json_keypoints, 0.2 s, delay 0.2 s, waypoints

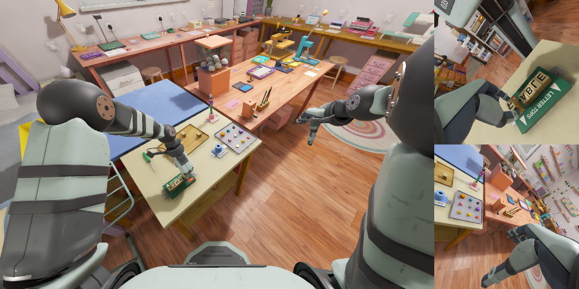R 478 -295 270, 0 0 -100, 100 0 0, 81, tips 13 -10 103, 18 89 104, 3 90 105, -11 90 102. L 435 139 54, 10 8 -99, 72 69 12, 10, tips 13 -24 104, 13 -55 105, 6 -38 53, -9 -37 47. Camera 132 0 617, 64 0 -77, 0 -100 0
{"right": {"points": [478.5, -294.6, 389.5, 428.1, -294.6, 269.6, 528.7, -294.7, 269.5], "thumb": [12.5, -10.3, 103.3], "index": [17.8, 89.0, 104.3], "middle": [3.3, 89.6, 105.3], "ring": [-10.5, 89.9, 102.2]}, "left": {"points": [423.2, 129.8, 173.1, 445.4, 149.2, 55.8, 424.1, 128.7, 52.1], "thumb": [13.5, -23.6, 104.2], "index": [13.2, -54.6, 105.3], "middle": [5.7, -37.6, 53.1], "ring": [-8.6, -36.5, 47.1]}}

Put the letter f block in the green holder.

{"right": {"points": [478.3, -294.1, 389.7, 427.9, -294.0, 269.7, 528.5, -294.1, 269.6]}, "left": {"points": [417.1, 130.7, 165.8, 435.9, 146.8, 48.0, 421.6, 133.0, 45.5], "thumb": [14.7, -34.6, 101.1], "index": [14.6, -44.1, 102.3], "middle": [5.7, -37.7, 53.1], "ring": [-8.6, -36.6, 47.1]}}
